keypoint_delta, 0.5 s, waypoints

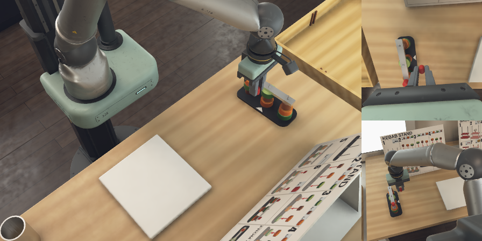R 140 833 683, 0 100 0, -70 0 -71, 15. Camera 1781, -5 81 58, 100 7 0

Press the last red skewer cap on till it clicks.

R584493498490500490511500511
